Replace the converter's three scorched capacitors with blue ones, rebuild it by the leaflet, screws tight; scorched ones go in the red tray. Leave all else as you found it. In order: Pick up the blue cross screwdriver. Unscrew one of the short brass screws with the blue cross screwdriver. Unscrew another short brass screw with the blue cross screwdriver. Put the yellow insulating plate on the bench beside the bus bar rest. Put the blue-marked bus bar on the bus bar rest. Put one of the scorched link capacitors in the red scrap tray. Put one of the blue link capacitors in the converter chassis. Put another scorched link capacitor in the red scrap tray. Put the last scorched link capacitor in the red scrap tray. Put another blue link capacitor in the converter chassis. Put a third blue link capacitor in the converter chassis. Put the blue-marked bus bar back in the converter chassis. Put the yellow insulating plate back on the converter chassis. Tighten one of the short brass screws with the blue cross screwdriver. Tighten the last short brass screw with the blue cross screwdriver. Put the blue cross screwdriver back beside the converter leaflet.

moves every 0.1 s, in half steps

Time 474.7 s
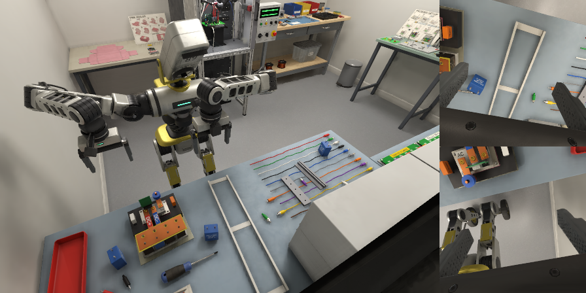C543 R409635368500600500410500456110e349593405 L493631385500600500590500544110e543593435

hold
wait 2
R497500501501502498500
R496500500500504496500
R496500500501504494500e492504509
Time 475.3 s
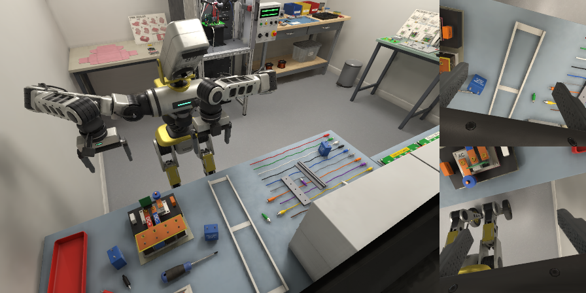C543 R409635367502600500409502458110e348594406 L493631385500600500590500544110e543593435

R493500500501504494500
R493500500502506492500e488508512
R493502500503508490500e487508513
R493500500502508489500e485512514
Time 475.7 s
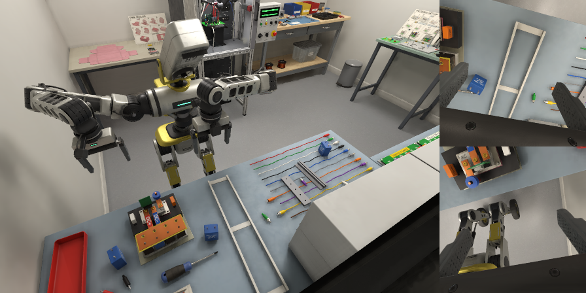C543 R407635368509600502408509463110e346596408 L493631385500600500590500544110e543593435

R493500503503508488500e485516514
R493502503504508486500e485520514
R495504501505508484500e483524513
R497504501506508483500e484526511
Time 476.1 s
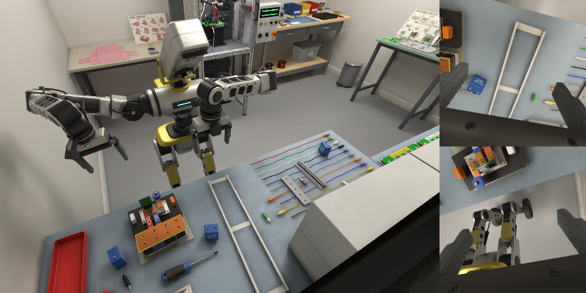C543 R406636368521598504407521469110e342600411 L493631385500600500590500544110e543593435

R502504501504506481500e485528510
R503504502505506480500e485530510
R508504502506506478500
R511504502506504478500e489534503
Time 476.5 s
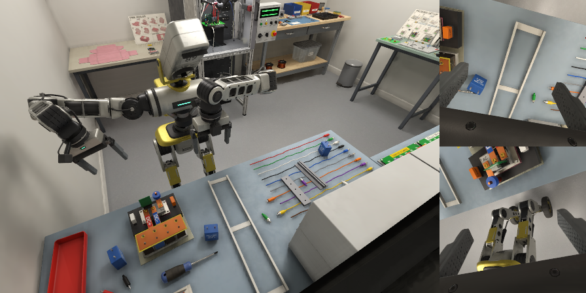C543 R407637368537593507411537474110e339608413 L493631385500600500590500544110e543593435

R515504502508502479500e492530502
R520502502509502477500e495532497
R524500503507500476500e497534493
R527498502507498476500e496538491
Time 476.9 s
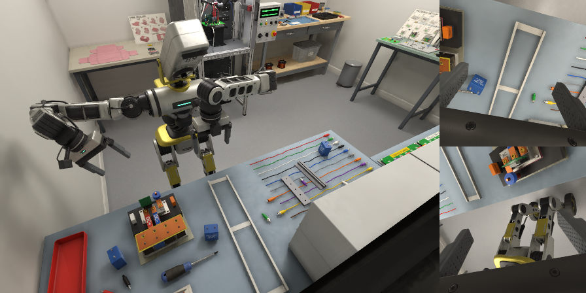C543 R411637369550586511417551477110e337615413 L493631385500600500590500544110e543593435

R531498502509496477500e501538482
R537494504508494479500e505530480
R540492503507494481500e507524476
R544490505507492481500e509522473
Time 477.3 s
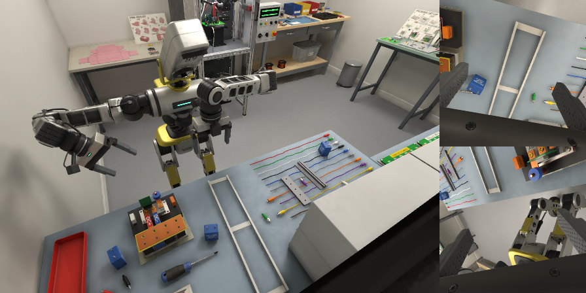C543 R420635370564574519429567478110e338622408 L493631385500600500590500544110e543593435

R544488508507490481500
R544486508508490484500
R546484509506490487500e519508469 Le500502500
R545482511504490489500e519500472
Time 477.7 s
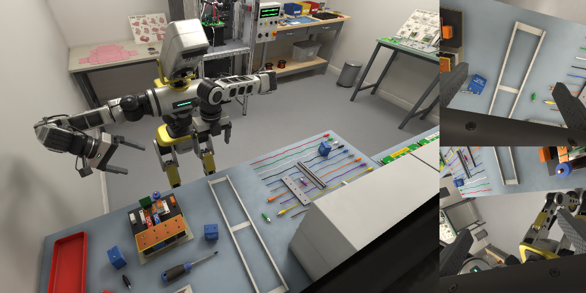C543 R429633371570566527439575476110e342626402 L493631385500600500590500544110e543593435

R550476514504488489500e521492468 Le500500500
R546478513504488493500e525490471
R541480513503490495500e522484476
R538482514502492497500e520480479
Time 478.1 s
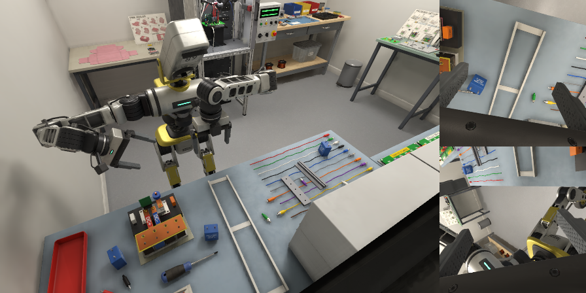C543 R439628374571561535445579473110e347623395 L493631385500600500590500544110e543593435

R536482514501492498500e522474478
R532482512500492500500e521472480
R529482510499494502500e518468485
R526484511499496502500e515466490
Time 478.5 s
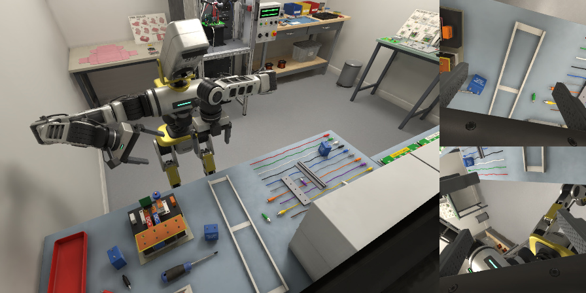C543 R446624377568562539446579470110e351617391 L493631385500600500590500544110e543593435

R523486509498498503500e513466494
R519488507499500506500e512468496
R517488506e513466498
R514488504498500503500e511464502
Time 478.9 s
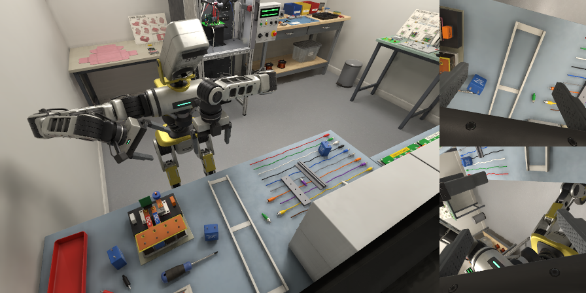C543 R451621379566564539443577469110e354610390 L493631385500600500590500544110e543593435

R510488503495502504500e507470504
R509490501495502504500e506470506
R507492500497502505500e508468507
R505492499497504505500e505474508
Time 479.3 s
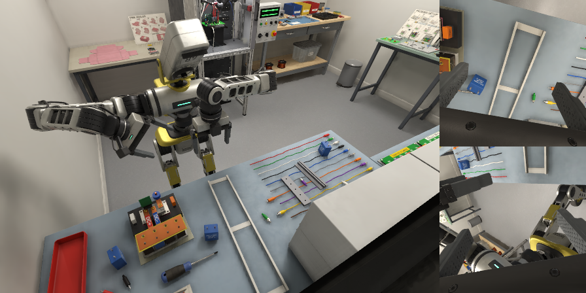C543 R452619379565567536441574468110e355602391 L493631385500600500590500544110e543593435

R503492499498504503500e502480508
R501494498498504503500e501480510
R499494497498504503500e501482510
R501494498499504502500e500486507
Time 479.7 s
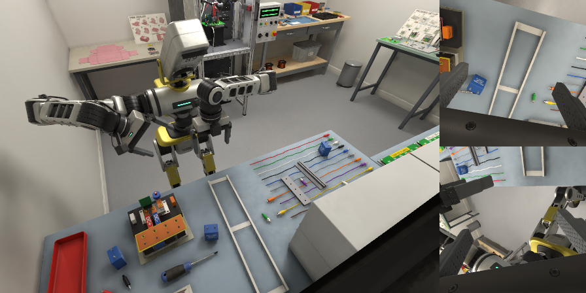C543 R452618378564570533438572469110e356598393 L493631385500600500590500544110e543593435

R501496498497502501500e501488505
R499498497497502501500e501490505
hold
hold
hold
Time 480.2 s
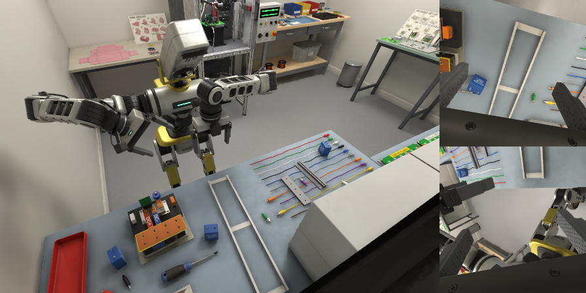C543 R453617378564570531437571469110e356596394 L493631385500600500590500544110e543593435

B502500496
B508500485
B516500470
B523499455
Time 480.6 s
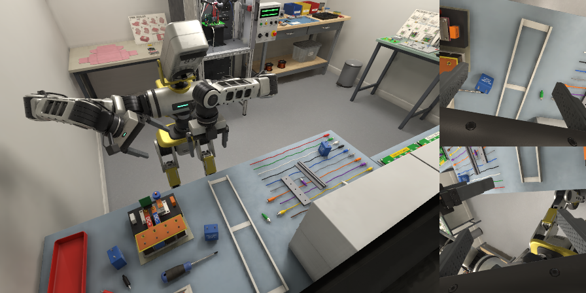C543 R449617375565571528435571472110e354596395 L490631381500600500592500540110e542593428

R499500497 L498502496 B529498443
B533498435
R498500499 B535498431
B534498432
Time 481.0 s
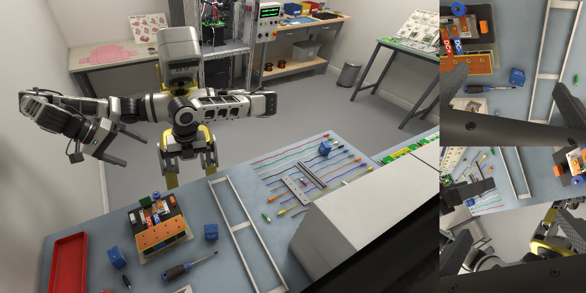C543 R433617362570570513431571487110e345596402 L474631359500600500598500519110e536593398

B532498437
R499500502 B528498446
B521499458
B513500472
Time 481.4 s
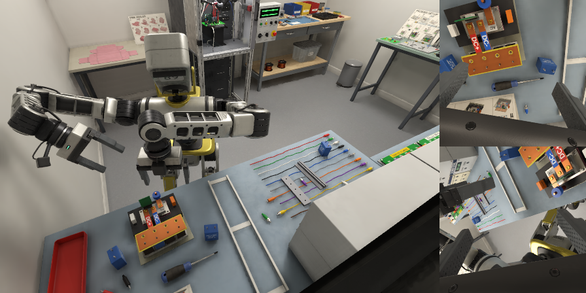C543 R419617355571570502430571497110e338596409 L459631346500600500600500504110e526593373

L502498504 B506500488
R503498502 L503498502
hold
hold
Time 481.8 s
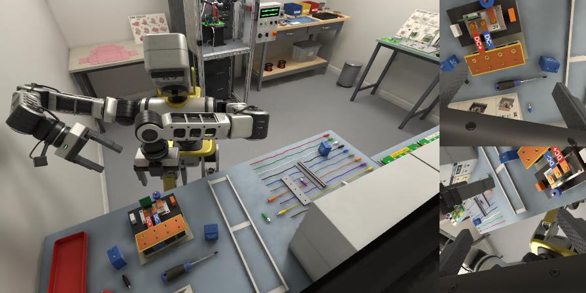C543 R419617356571570502430571498110e337596410 L459631345500600500600500503110e524593370

hold
hold
R500500500500500500460 L501510491500490500493
R500500500500500500460 L501520482500476500486
R500500500500500500460e497512493 L502536469500460500500
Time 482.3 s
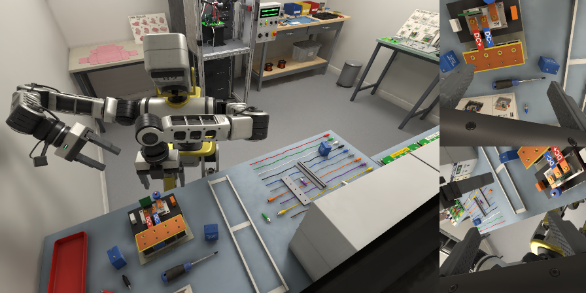C543 R419617356571570501430571498087e337596410 L459632344500600500600500508096e524594369

R500502500500500500483 L504548458500446500493
L504558451500436500500
L506560448500432500493
L506562448500430500500
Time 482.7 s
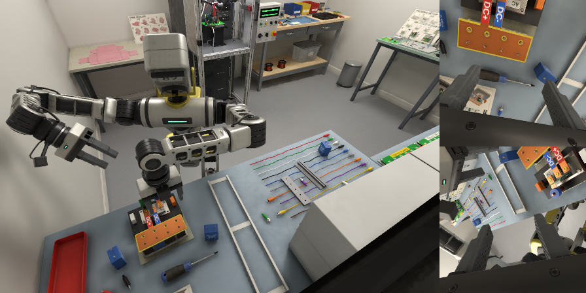C543 R419617355571570501430571498055e337598410 L460645333500600500584499555082e523599367

L504562446500430500493
L504562446497430501500
L504560446497430501493
L506560448500430500500
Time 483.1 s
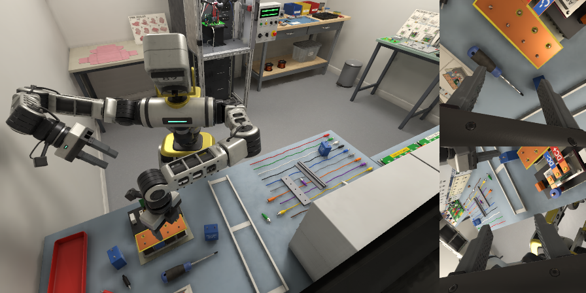C543 R419617355571570501430571498055e337598410 L461657323500600500550500587068e519605364

L506562448500430500493
L504562446500430500500
L504560446500432500497
L505558449498434499500
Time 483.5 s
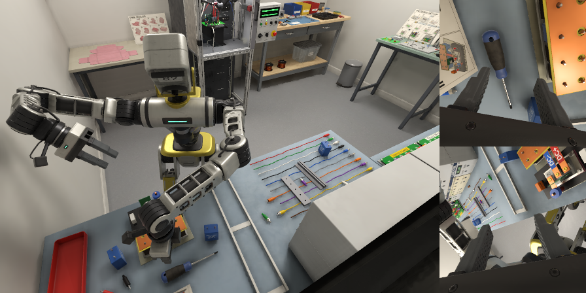C543 R419617355571570501430571498055e337598410 L462672310500600501491499600058e511614362

L505554454497440501500
L505540465497456501500
L502524478500472500500
L500510488500486500500
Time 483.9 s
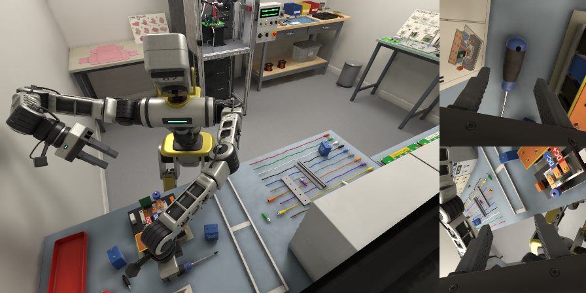C543 R419617355571570501430571498055e337598410 L463681302500600501457499590058e503621362

L499504497
hold
hold
L510510506
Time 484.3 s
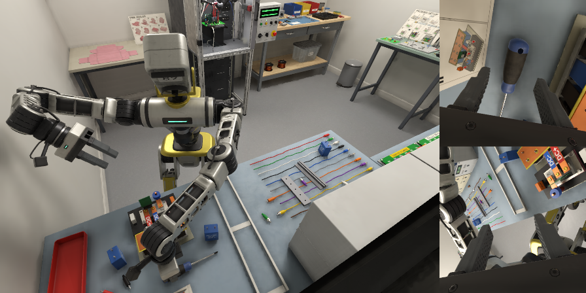C543 R419617355571570501430571498055e337598410 L463682301500600500456500590058e502622362

L521526512
L534544518e555498498
L538556523500502500500e558506497
L531556519
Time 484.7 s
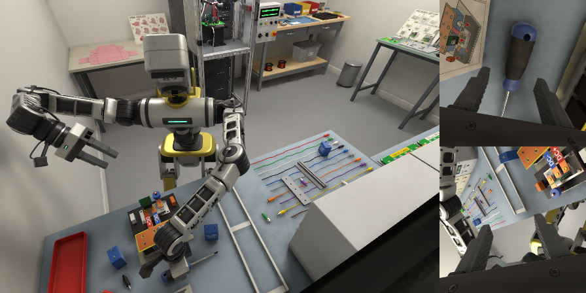C543 R419617355571570501430571498055e337598410 L469691305500600500456500590058e513622361

L518550513
L508538507
L502520501
L500510500
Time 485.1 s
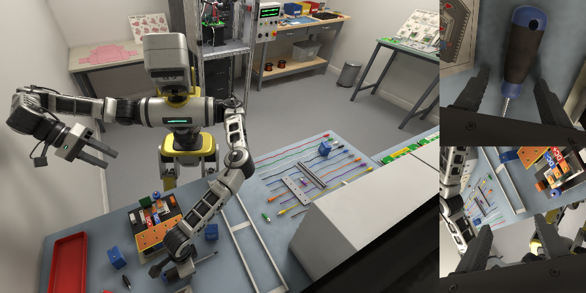C543 R419617355571570501430571498055e337598410 L472699307500600500457500590058e516626361

hold
hold
L501498498500500500460
L501498498500500500460
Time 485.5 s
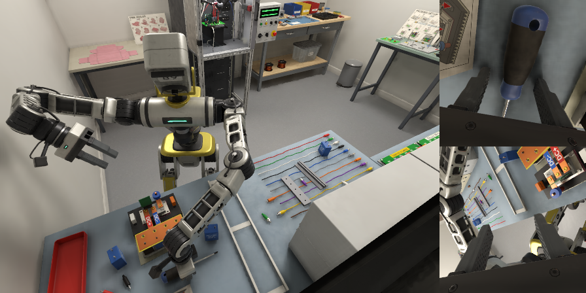C543 R419617355571570501430571498055e337598410 L472699307500600500457500590045e516626361

L500500500500500500460
L500500500500500500490
L500500500500500500490
L500500500500500500490
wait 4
L500492500
L499480502
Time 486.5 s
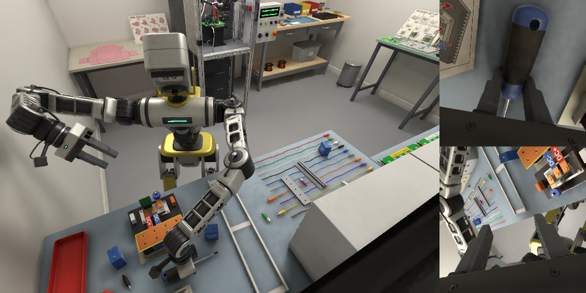C543 R419617355571570501430571498055e337598410 L472699307500600500457500590027e516626361

L499462502
L498450503501500503500
L491436511500504507500
L483428520500508512500
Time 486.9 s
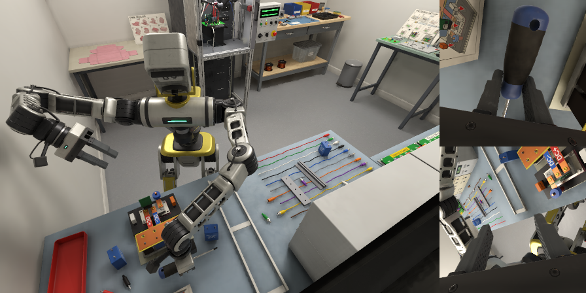C543 R419617355571570502430571498055e337598410 L471688308497600500458499591027e519620361

L475420529500510516500
L470414538499512521500
L468412541498514522500
L467412543497514524500
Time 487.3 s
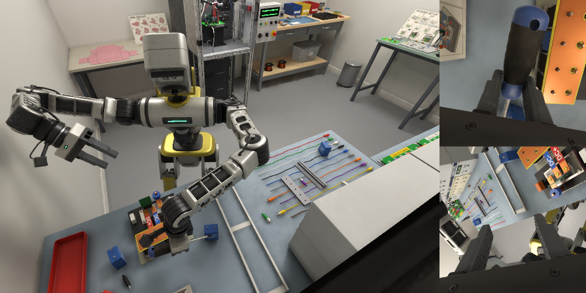C543 R419617355571570502430571498055e337598410 L465670316483599499467495594027e528612364

L464412544496514526500e535468516
L465410542496514526500e529468518
R500498500 L465412542497514524500e525470517
L463416546496514523500e524480514
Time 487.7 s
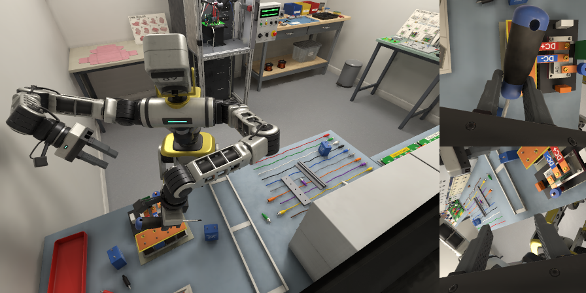C543 R419617355571570502430571498055e337598410 L457650325465594499478493597027e535605367

L461428553494514525500e525488513
L457446560494512525500
L449466570493512524500
L444484578492512525500
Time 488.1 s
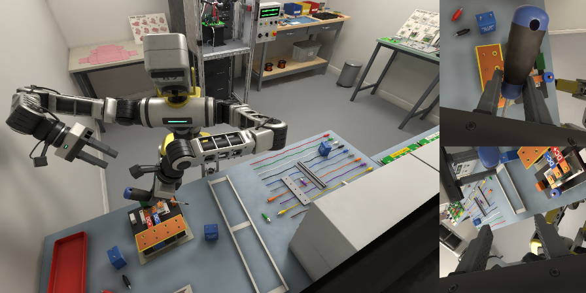C543 R419617355571570502430571498055e337598409 L447638339448586499489495599027e540603370

L444494578493512524500
L450496571492510521500
L462496552495508516500
L475498534497506510500
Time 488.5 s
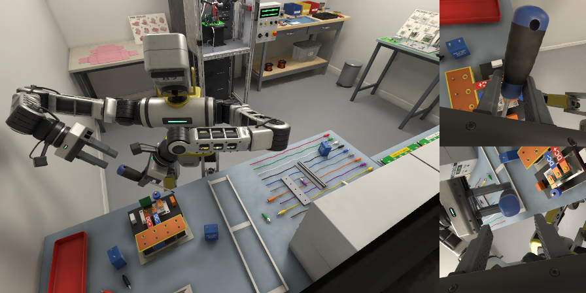C543 R419617355571570502430571498055e337598409 L437637353437577498496499600027e542604370

L488500516
hold
hold
R509510501500500500497e500506493
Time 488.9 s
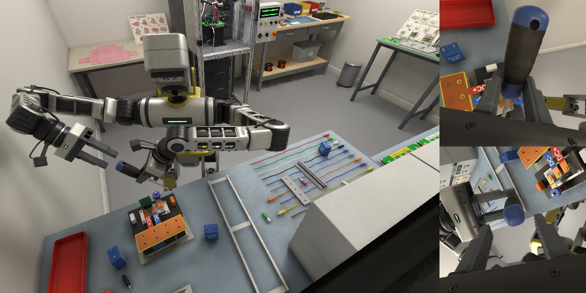C543 R419617355571570501430571498055e337598409 L435637356434575499498500600027e541604370

R521522501e499514486
R535536500
R545546499
R547548500
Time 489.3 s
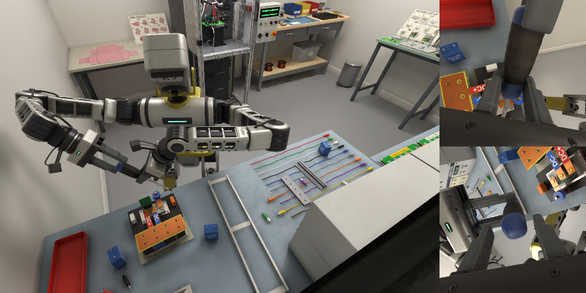C543 R426624355571571502429571498052e338599406 L435637356434576499498500600027e541604370

R541542501
R529530501
R518518501
hold
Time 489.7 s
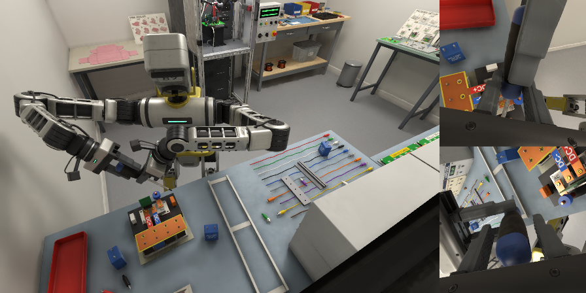C543 R432631356571571502430571498052e340599402 L435637356434576499498500600027e541604370

R502502501
R500500500500500500460
R500500500500500500460
R500500500500500500462
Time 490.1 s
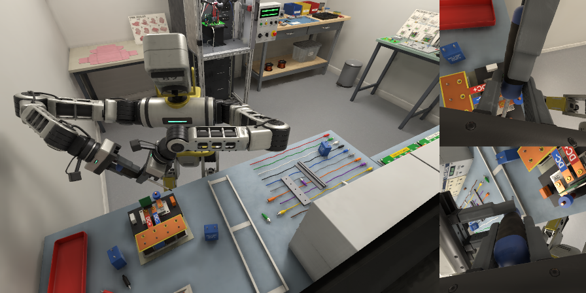C543 R433632356571571502429571498029e340599402 L435637356434576499498500600027e541604370

hold
hold
hold
L500500500499500502528
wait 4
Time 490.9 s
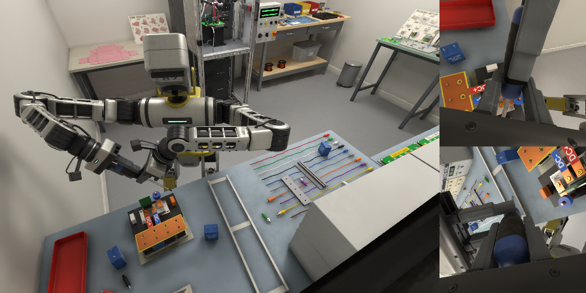C543 R433632356571571501429571498029e340599402 L435637356434575498498500600027e542604370

hold
hold
hold
hold
hold
